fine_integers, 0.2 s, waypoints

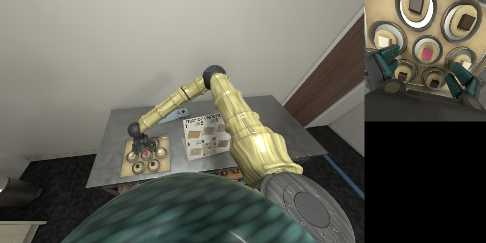R 572 77 865, 0 1 -100, 21 98 1, 112. Base. Head -20 50. Camera 123 -27 1629, 60 -22 -77, -34 -94 0
57227,7676,86481,-3237,-31236,-98,11158,0,0,0,-3494,8734

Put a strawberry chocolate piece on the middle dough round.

56836,7698,90662,-3310,-31285,-83,11161,-12,-7,-6,-3470,8716
